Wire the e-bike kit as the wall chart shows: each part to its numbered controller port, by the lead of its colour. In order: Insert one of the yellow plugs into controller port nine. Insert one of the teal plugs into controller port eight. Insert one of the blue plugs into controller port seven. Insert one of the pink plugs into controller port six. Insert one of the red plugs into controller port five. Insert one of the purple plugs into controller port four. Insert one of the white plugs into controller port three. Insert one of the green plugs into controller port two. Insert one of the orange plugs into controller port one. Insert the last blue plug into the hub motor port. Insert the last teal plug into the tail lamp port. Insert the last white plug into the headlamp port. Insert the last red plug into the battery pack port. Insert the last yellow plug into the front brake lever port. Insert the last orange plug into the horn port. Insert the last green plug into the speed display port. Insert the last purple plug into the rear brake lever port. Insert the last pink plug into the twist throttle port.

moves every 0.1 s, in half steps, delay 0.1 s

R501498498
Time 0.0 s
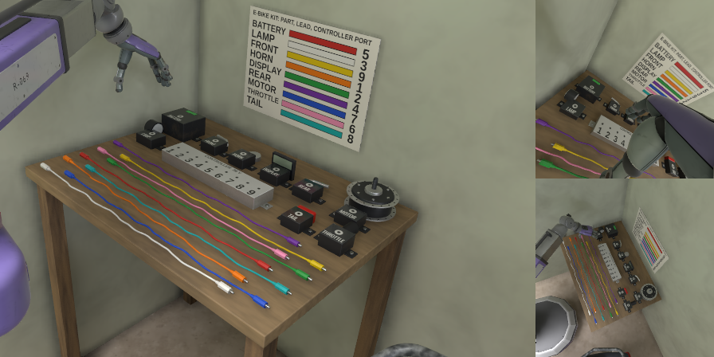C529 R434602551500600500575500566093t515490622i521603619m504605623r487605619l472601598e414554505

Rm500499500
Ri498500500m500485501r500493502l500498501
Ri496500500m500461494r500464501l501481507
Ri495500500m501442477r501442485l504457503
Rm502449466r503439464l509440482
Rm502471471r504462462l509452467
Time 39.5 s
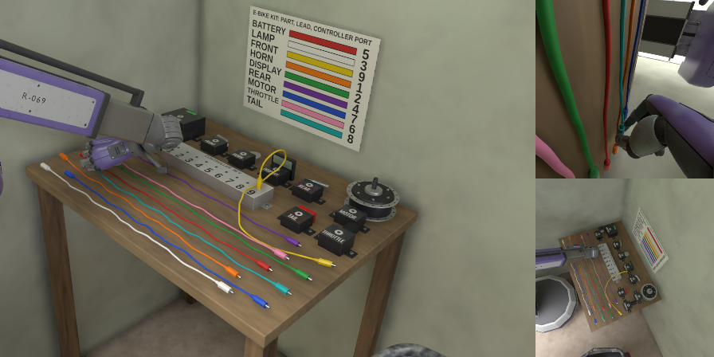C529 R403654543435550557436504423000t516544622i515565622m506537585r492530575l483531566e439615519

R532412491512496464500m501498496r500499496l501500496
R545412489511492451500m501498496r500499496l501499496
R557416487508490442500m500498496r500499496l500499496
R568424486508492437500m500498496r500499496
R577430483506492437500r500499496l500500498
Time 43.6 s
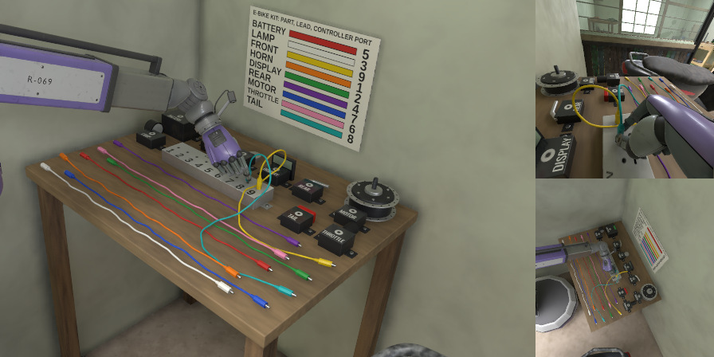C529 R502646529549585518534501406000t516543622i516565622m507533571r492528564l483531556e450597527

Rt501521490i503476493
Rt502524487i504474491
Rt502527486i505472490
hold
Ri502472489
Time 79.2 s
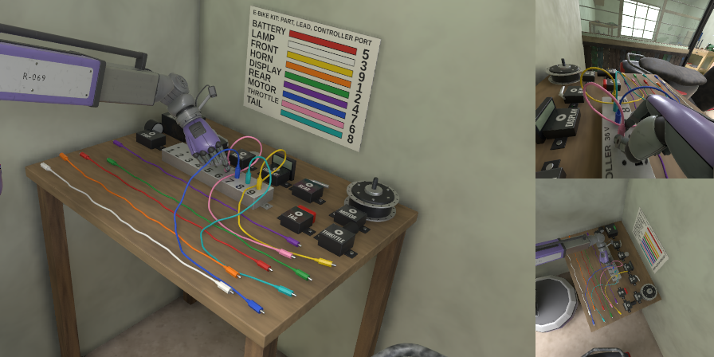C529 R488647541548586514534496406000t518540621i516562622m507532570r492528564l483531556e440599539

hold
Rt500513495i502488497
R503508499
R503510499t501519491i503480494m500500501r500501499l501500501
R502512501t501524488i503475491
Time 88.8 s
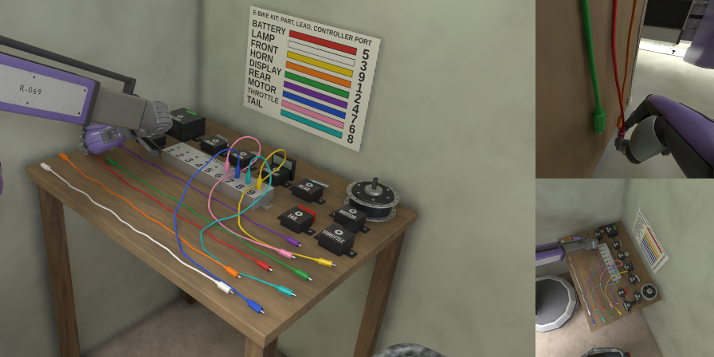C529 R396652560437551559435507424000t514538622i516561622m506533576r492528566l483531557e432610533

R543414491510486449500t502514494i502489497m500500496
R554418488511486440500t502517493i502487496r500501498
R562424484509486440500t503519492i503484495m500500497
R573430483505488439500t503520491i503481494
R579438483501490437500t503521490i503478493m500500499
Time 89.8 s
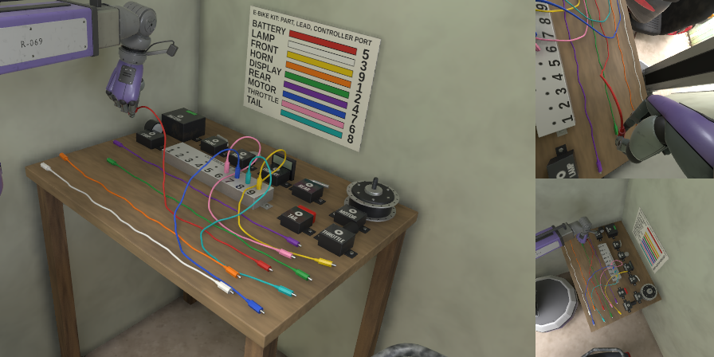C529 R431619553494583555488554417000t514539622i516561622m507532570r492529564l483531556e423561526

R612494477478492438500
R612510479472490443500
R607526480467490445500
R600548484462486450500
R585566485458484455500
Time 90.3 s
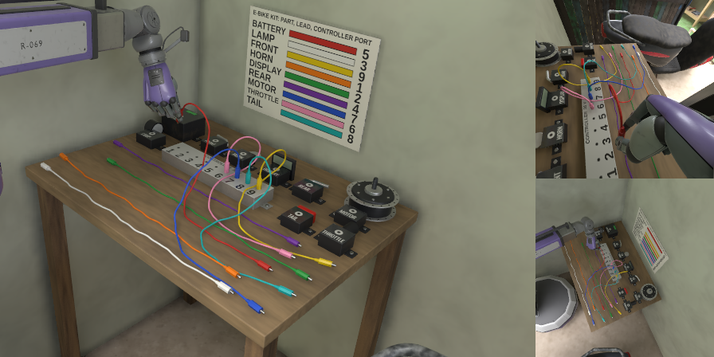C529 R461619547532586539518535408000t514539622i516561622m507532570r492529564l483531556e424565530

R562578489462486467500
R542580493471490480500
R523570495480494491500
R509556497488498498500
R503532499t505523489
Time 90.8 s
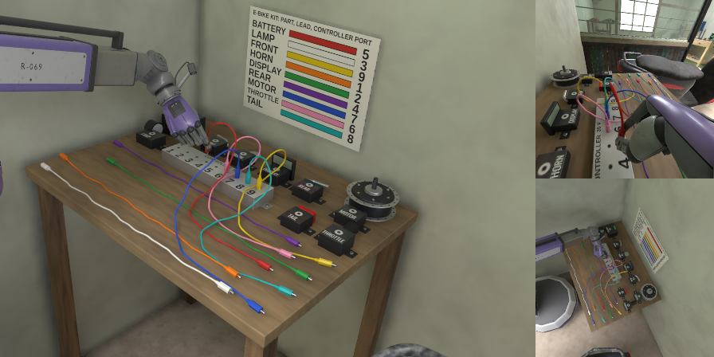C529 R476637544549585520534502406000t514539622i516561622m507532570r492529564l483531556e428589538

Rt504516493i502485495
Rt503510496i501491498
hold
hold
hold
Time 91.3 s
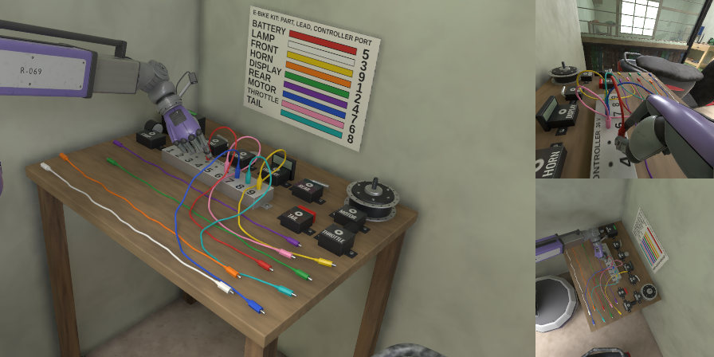C529 R476641544549585518534500406000t515539622i516562622m507532570r492529564l483531556e428593539

R514504502501500504500t501513495i502489497
R525510506500500506500i502488497
R529512509500500506500
R523510507
R513508504
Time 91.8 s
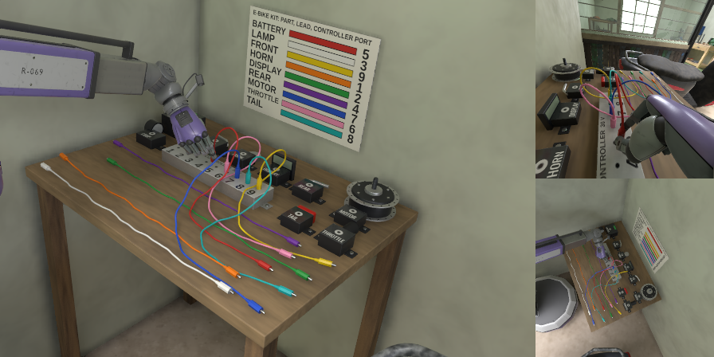C529 R480643546547587518534501406000t515539622i516561622m507532570r492529564l483531556e433594541

R504508499
R501506498
R501506498
R501506498
R499506497
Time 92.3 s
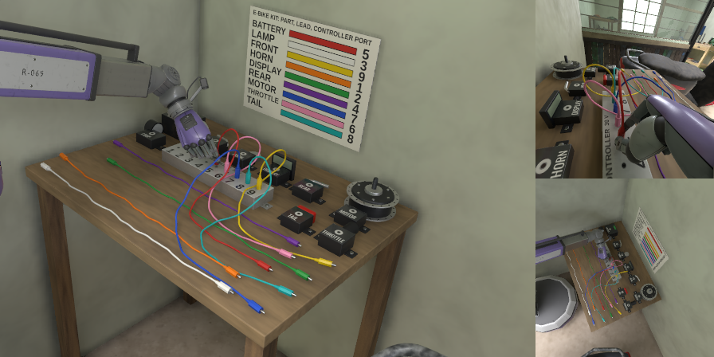C529 R482645547546587518534501406000t515539622i516561622m507532570r492529564l483531556e435596542

R501508498t502516494i502485496
R501508498t502519492i503482494
Rt502522490i503479493
R501506498t502524488i504476491
Rt503526487i505473490
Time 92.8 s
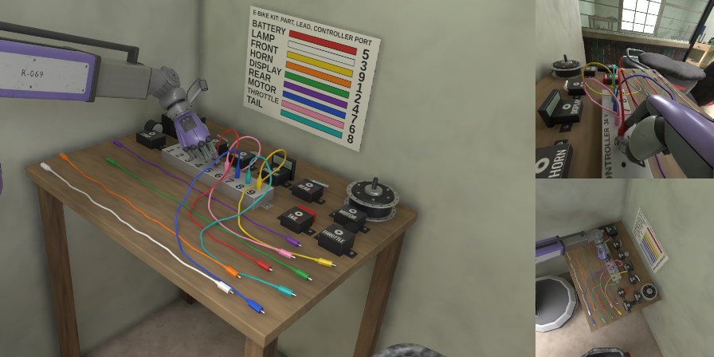C529 R482646546546587518534501406000t516539622i516561622m507532570r492529564l483531556e434597542

Rt502527486i505472489
hold
R502506501499500502500
R503508503496500505500
R503512503
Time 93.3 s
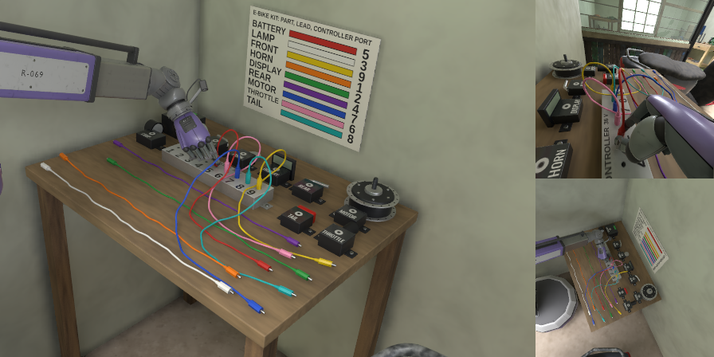C529 R481646546546587518534501406000t516539621i517561622m507532570r492529564l483531556e434597542

R501512503
R500512500499500502500
R502512501
R502514501
hold
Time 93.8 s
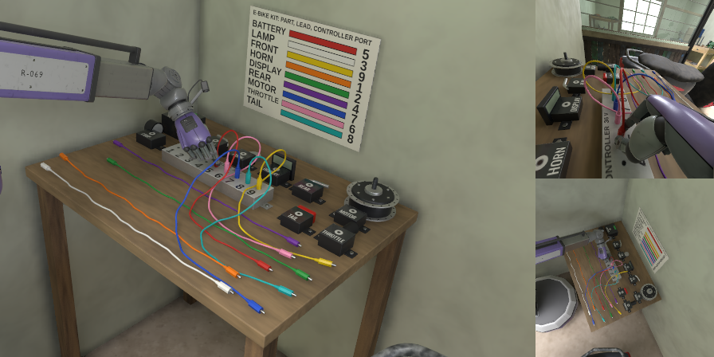C529 R482647547545588516534500406000t516539621i517561622m507532570r492529564l483531556e435597543

hold
hold
R503498497t502520490i503478492
R504498495t501507497i501492498
Rt500499500i499500500r500500501
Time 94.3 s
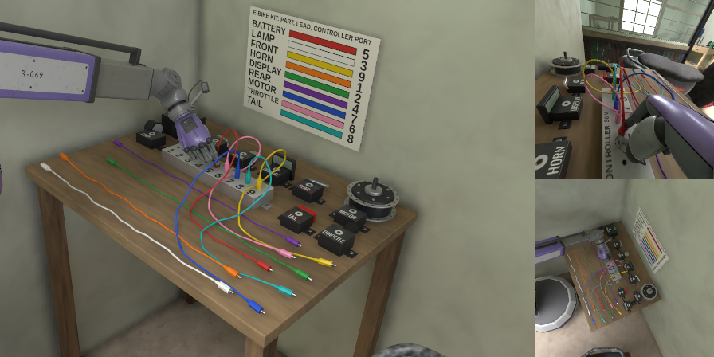C529 R482647547544588516534500406000t515539621i517561622m507532570r492529564l483531556e435597543

Ri499501500r500500499
Ri500501500r500500499
Rt500500499i500501500r500500499
Rt501498499i500503500
Rt500492500i499506501m500500504r500500503l500499504
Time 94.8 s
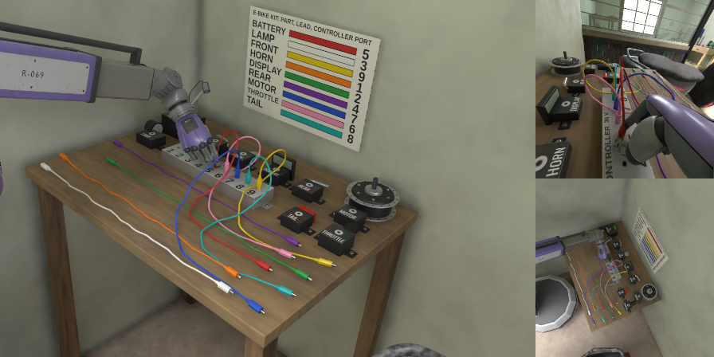C529 R482648546544588516534500406000t515536622i517563622m507532570r492529564l483531556e436597543

Rt500491500m500501507l499500505
Rt500494500i499502500m500503512r499501509l500500506
Rt500498500i499499500l500501509
Rr499501505
Rt500501501m499502505r500501503
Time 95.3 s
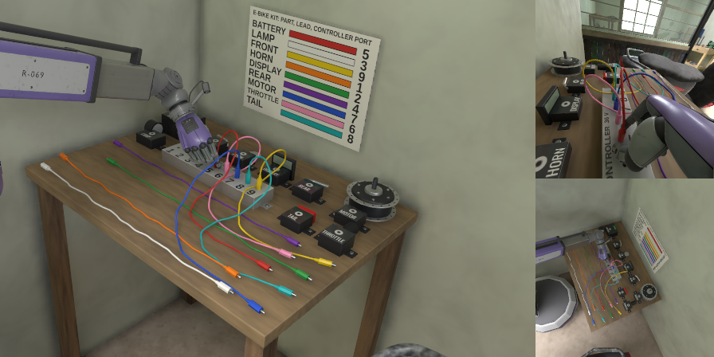C529 R482648546544588516534500406008t515528621i515567623m507535582r492530573l482531565e436597542

Rr500501503l500501504
Rr500501503l500501502
R499496497m500500502l500501502
R489492494l500501502
R478484489
R469466486
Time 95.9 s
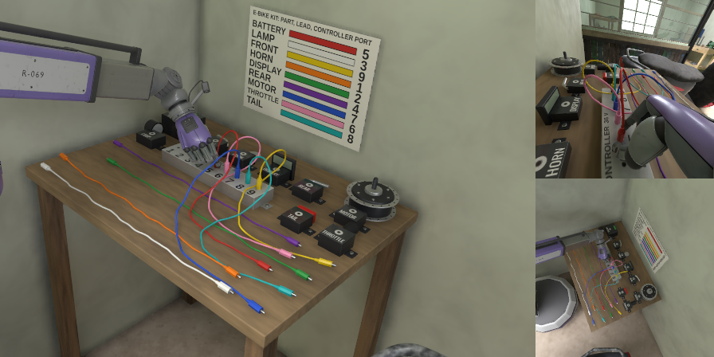C529 R481647546544588516534500406008t515529622i515567623m506536587r492531578l482532569e435597542

R468452488
R480462491
hold
hold
hold
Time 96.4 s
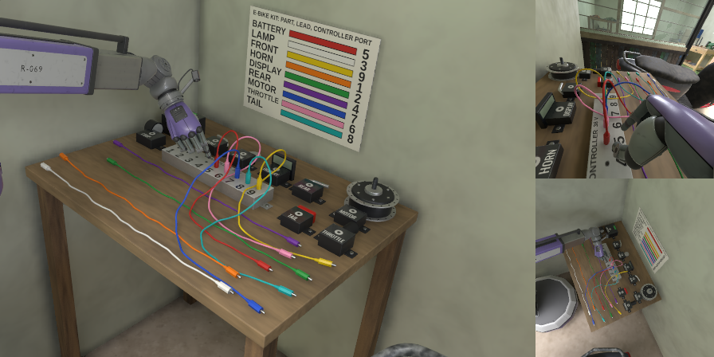C529 R475640544544588516534500406007t515529622i515567623m506536587r492531578l482533570e430590539

hold
R467472519503488499500t500503500i500498500
R431448539505474497500t500506499i501494499
R403450553508460494500
R395474559509448492500t500505500
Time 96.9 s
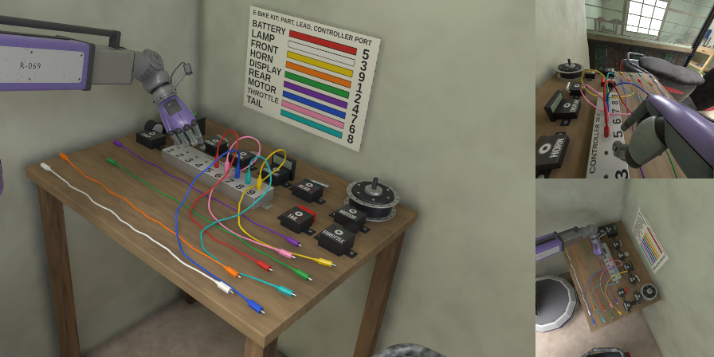C529 R469635548543588521541501409004t515531622i515564623m506536587r492531578l482533570e423586540

R392492562511442491500i500502500
R392502562511440491500t499503500
R394510562513440494500t499504500i499503501
R396518563513440494500t500505500i499503501
R398524562513440494500i499501500
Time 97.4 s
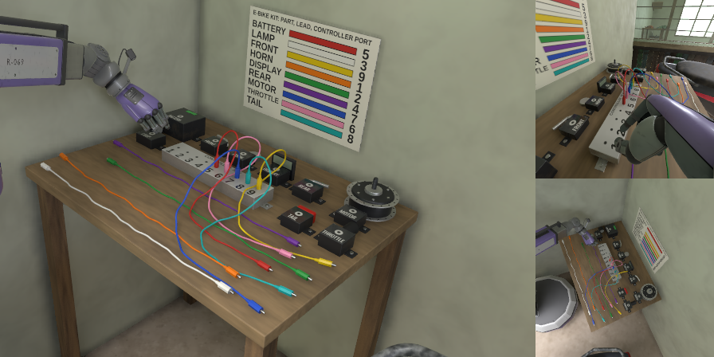C529 R442632565533582547579503439000t515537622i516564622m506536587r492531578l482533570e396586533

R399532560511440493500t500505500i500498500
R404542557511442493500t500505500
R416552551511448493500t500505499i500499500
R440558537508466496500i500498500
R464554520i501496499
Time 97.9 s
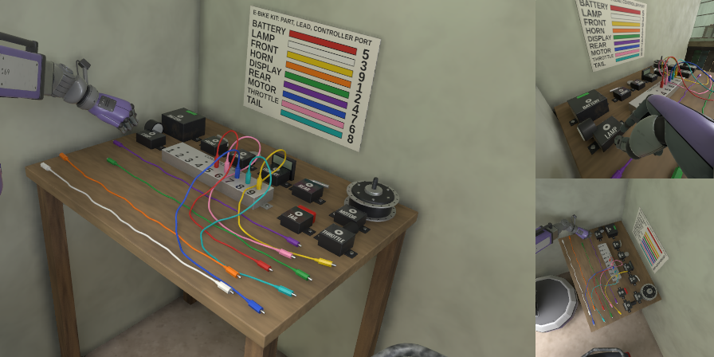C529 R417641581511575565599500483000t515540623i516563622m506537588r492531578l482533570e381596527

R485536508501496503500i501495499
R493514502
Ri499504501
hold
Ri499503500
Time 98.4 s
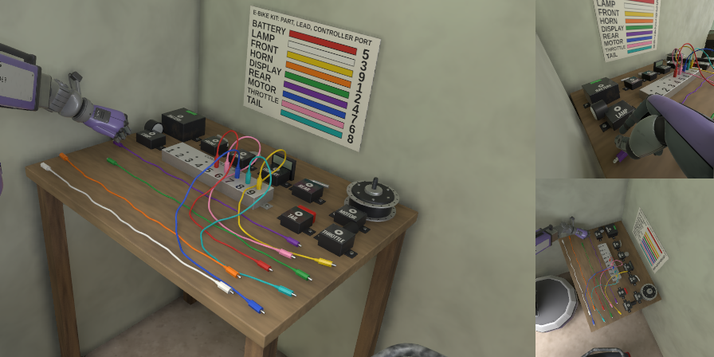C529 R411649584505574567600502490000t516541623i516559622m506537588r492531578l482533570e379603527

Rt499501499i500497499
R502502501i500499500
R502506501i500503501
R504510501t500501500
R503512503i500499500
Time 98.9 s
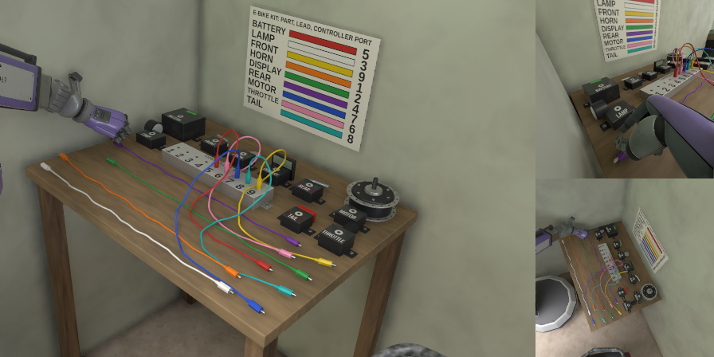C529 R412649584505574567600502490000t515540622i516562622m506537587r492531578l482533570e379603528

R503512503497502495500t500501499i501496499
R501494498498500499500i501495499
R499490496498502499500
Rt499500500i499504501
hold
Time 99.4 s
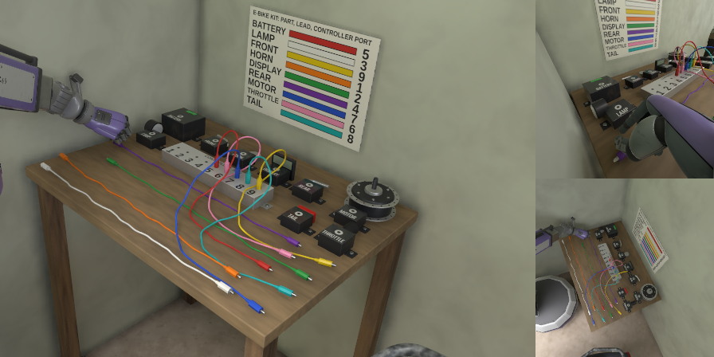C529 R412650584505574567600502491000t516540622i517559622m506537587r492531578l482533570e380604527

Ri499503501
Ri500498500
Ri501496499
R500498500499502497500i501495499
R500496500
R500494500i499504501
R500494500
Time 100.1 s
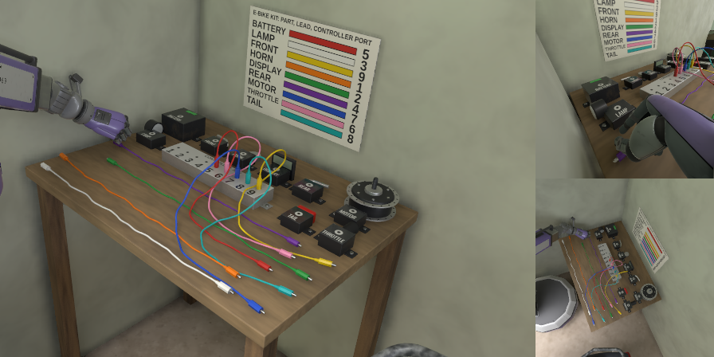C529 R412650584506574567600501490000t515538623i517558621m506537587r492531578l482533570e379604528

Ri499502500
R500498500497502497500i500496499
R500494500i500498500
R498484499i500503501
R499470497i499503501
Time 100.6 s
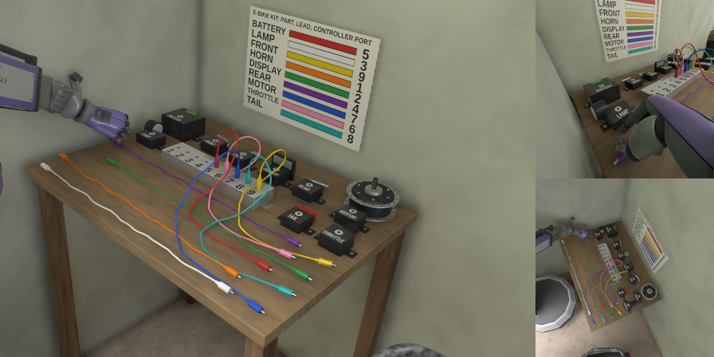C529 R412649584506574567600501491000t515538623i516560622m506537587r492531578l482533570e380604528

R499454497i500499500
R500450500i501496499
R499464502i501495499
hold
Ri499504501
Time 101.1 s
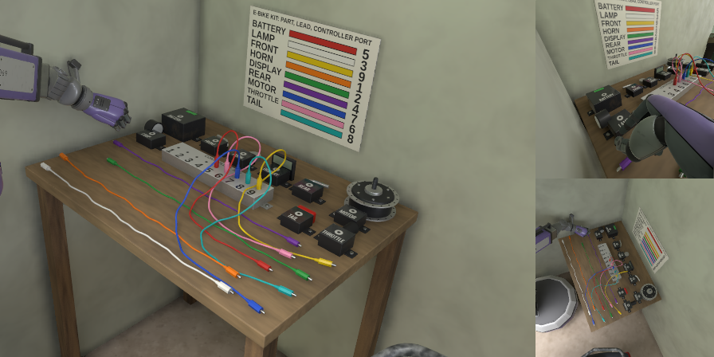C529 R412640584506574567600501491000t515538623i517558621m506537587r492531578l482533570e379596527

Ri499504501
Ri500499500
hold
Ri501496499
R506496494t500495499i499503500
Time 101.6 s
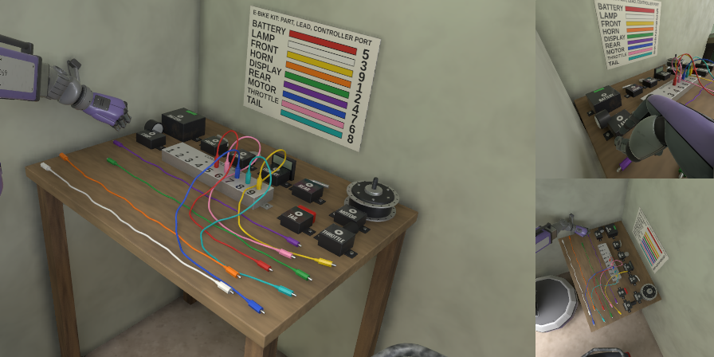C529 R412640584505573568600501491000t515538623i516558622m506537587r492531578l482533570e379596527

R518492483t500492499i499507501
R530480466
R534466452
R526468458
R513482479i500501500
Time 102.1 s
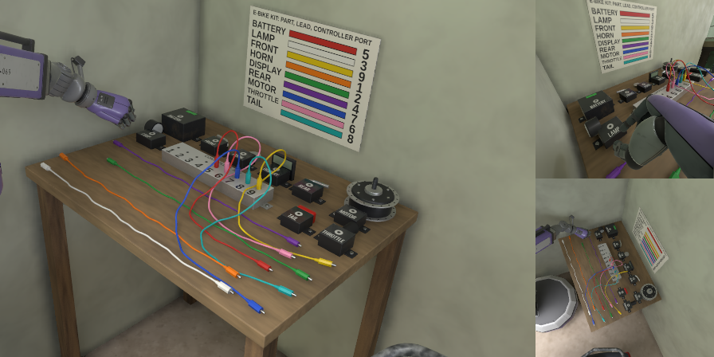C529 R417635577507575566599500490004t515531622i516564622m506536587r492531578l482533570e383592522

hold
hold
hold
R491502510t500501501i499504501
R481508519502500501500t500504500i499501500
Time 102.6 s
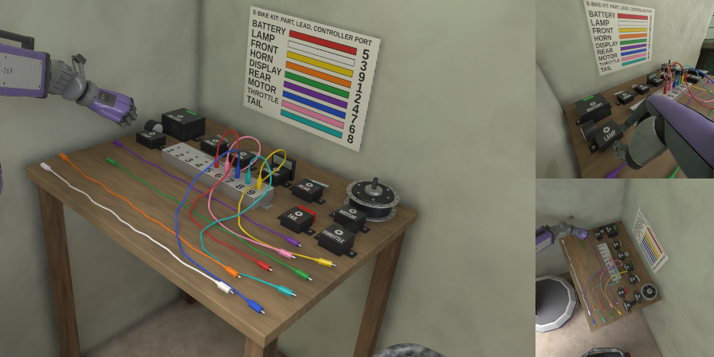C529 R418634576507575566599500489005t515530622i516565622m506536587r492531578l482533570e384591520

R481536521t500505500i500499500
R485562514t500505500i500497500
R492568506t500504500
R497554501t500503500i500498500
R500530500t500504500i501496499
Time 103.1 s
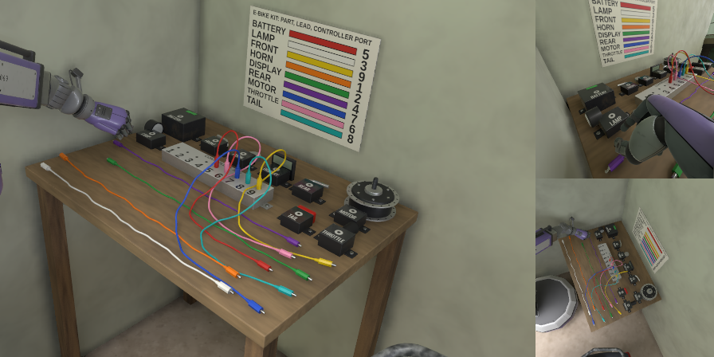C529 R414646580507574567599500489000t515537622i515565623m506536587r492531578l482533570e381600524

Ri501495499
Rt500504500i500498500
Rt500504500i499503501
R501498498t500505500
Ri500499500
R501502498i501496499
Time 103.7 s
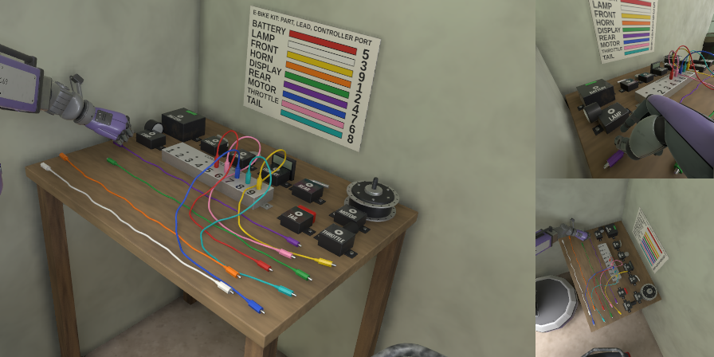C529 R414649580507574567599500490000t515540623i516563622m506537588r492531578l482533570e381603524

R503506499i501495499
R504510501
R504510501i499504501
R504510501
R504510501i499503501
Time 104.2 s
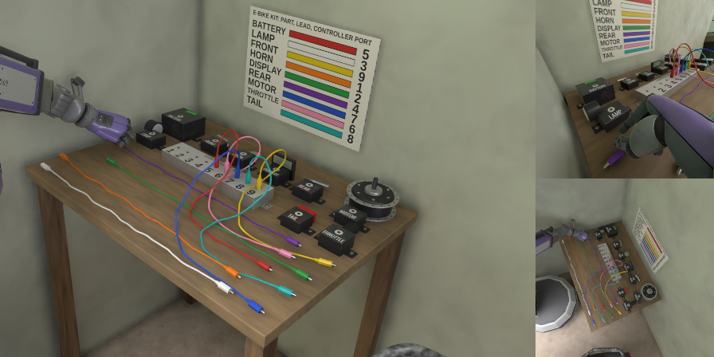C529 R414651581507574567599500490000t516540623i516561622m506537588r492531578l482533570e381605525

R502510501i500497500
R502510501i501496499
R502510501i501495499
R504510501
R504510501i499505501
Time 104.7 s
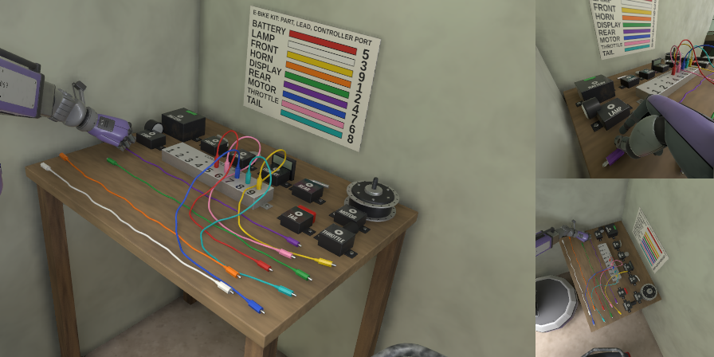C529 R415654581507574567599500489000t516540623i517558621m506537588r492531578l482533570e381607526

R502510501i499503501
R501510498i500499500
R501510498
R501510498i501496499
R501508498i501496499
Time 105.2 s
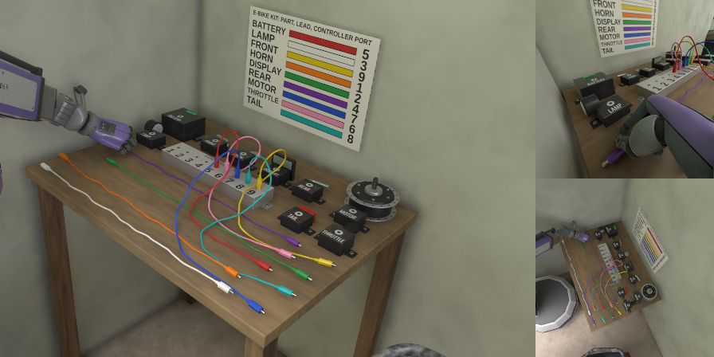C529 R415657582507574567599500490000t517542623i516558621m506537588r492531578l482533570e382610526

hold
Ri500499500
R500500500
Ri500498499
Ri500496499
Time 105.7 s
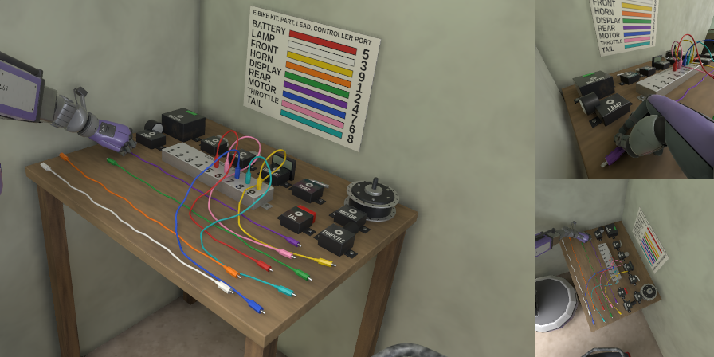C529 R415658582507574567599500490000t518543623i517556621m506537588r492531578l482533570e382611526

R501500498t498503498i500498499m500499499
R493498489500498500500t498505497i501497499m500498496r500499497l501499498
R485498481t498505498r500499496l501499497
R481498475m500498496r500499496l501499496
R480498477i500497499m501498496r500499496l501499497
R490488486m501498496r500499496l501500497
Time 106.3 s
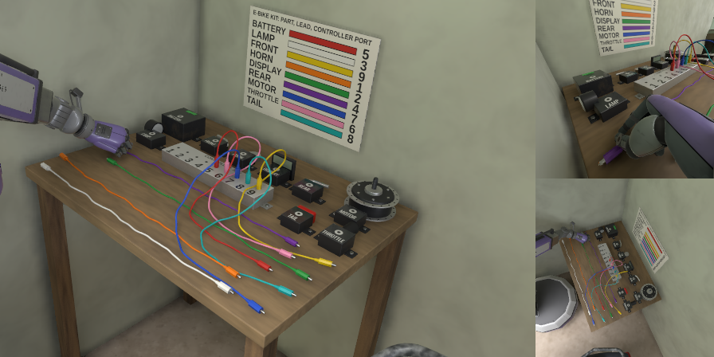C529 R413658579507574567600500490000t517543622i517555621m506536586r492530575l482532567e380611523

R499476497t498501500i498510502m500500501r499501504l500501505
R504452501i499508502m500500502
R502436501
R501448498i500499500
Ri500496499
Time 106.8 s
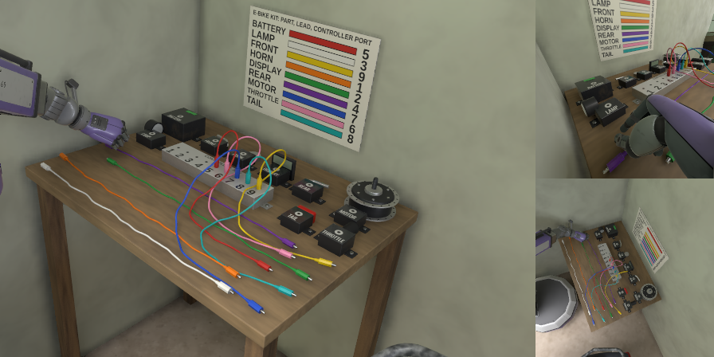C529 R412650577506574567600500490000t517542623i516563622m506537587r491531578l482532570e379603521

Ri501495499
hold
Ri499504501
hold
Ri500502500
